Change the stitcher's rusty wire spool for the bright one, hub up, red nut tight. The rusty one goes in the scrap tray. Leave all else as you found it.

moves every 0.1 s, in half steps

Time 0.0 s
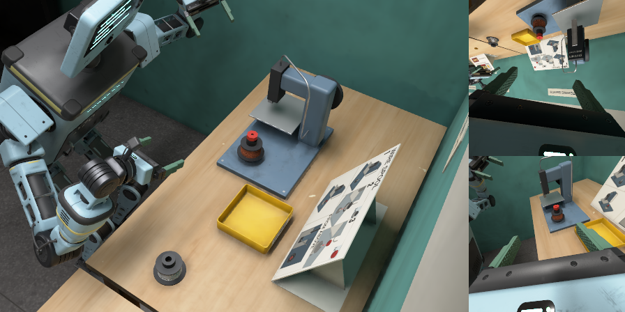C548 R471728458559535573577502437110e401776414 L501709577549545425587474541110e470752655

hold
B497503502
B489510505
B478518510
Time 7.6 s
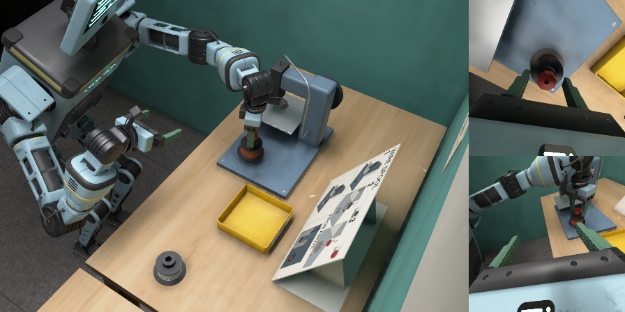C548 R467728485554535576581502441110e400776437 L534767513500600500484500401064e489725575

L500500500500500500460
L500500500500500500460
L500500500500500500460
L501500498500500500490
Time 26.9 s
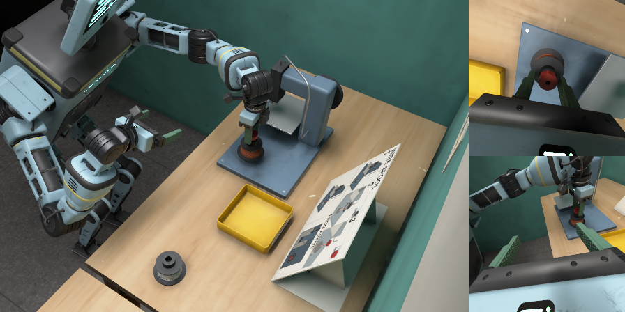C548 R467728485554535576581502441110e400776437 L534766513500600500556500583045e489724575

L500500500499614502500
L500500500500614500500
L500500500500614500500
L500500500502614501500
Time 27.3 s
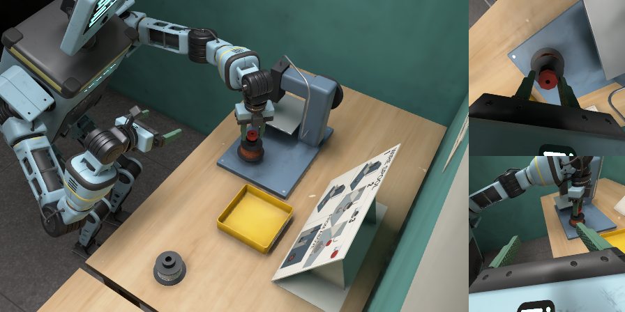C548 R467728485554535576581502441110e400776437 L534766513500600500599500513045e489724575

L500500500502614501500
L500500500499614502500
L500500500499616502500
L500500500500614500500
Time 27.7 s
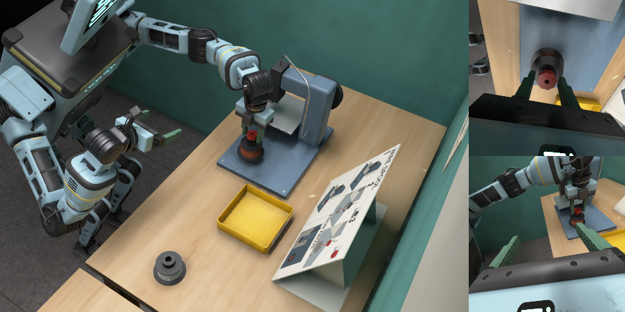C548 R467728485554535576581502441110e400776437 L534766513500600500575500433045e489724575

L500500500500616500500
L500500500500614500500
L500500500499614502500
L500500500501614503500
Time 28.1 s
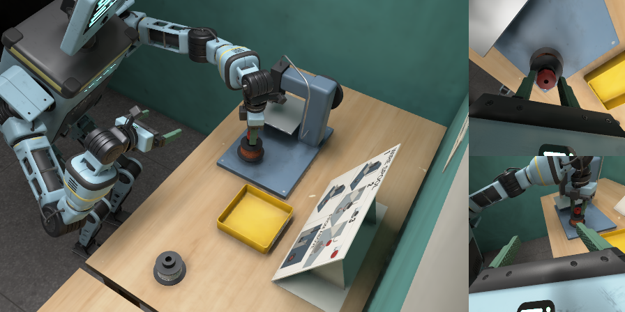C548 R467728485554535576581502441110e400776437 L533766513500600500509500400045e489723575

L500500500500600500500
L500500500500558500500
hold
hold
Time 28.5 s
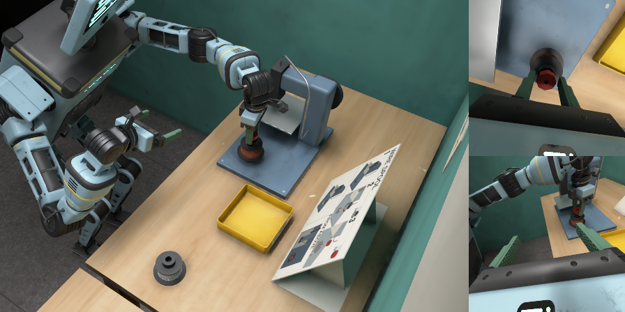C548 R467728485554535576581502441110e400776437 L534766513500600500463500407045e489723575

L500500500500500500460
L500500500500500500460
L500500500500500500461
hold
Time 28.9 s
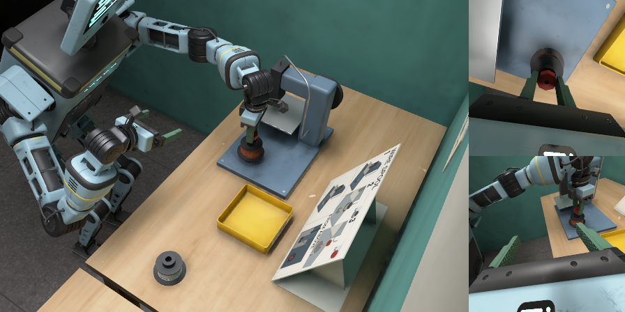C548 R467728485554535576581502441110e400776437 L534766513500600500463500407035e489723575

L499500497500498500500
L499500497500466500500
L499498497498420499500
L499498497498392499500
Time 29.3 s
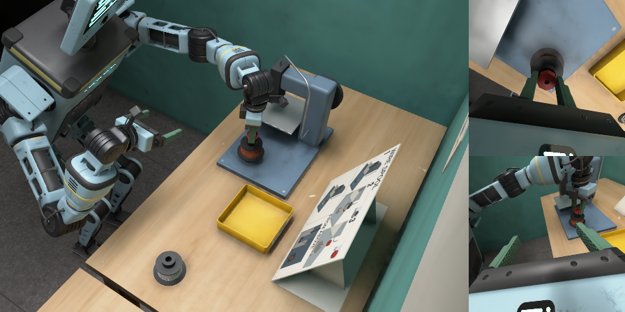C548 R467728485554535576581502441110e400776437 L534766513500600500501500400035e489723575

L499498497501386498500
L499498497501386498500
L499498497499386497500
L498498499499386497500
